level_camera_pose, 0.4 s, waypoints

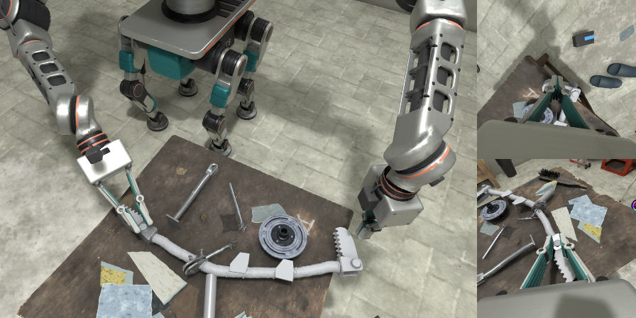R -190 694 358, 50 61 -61, -77 0 -63, 17. L 292 675 332, 0 100 0, 12 0 -99, 0. Camera 750, 3 79 61, 100 -4 0
R452673340550561439423500437017 L573669333500600500512500401000

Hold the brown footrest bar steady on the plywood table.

R453673340550561438423500437010 L557663323500600499512499401046
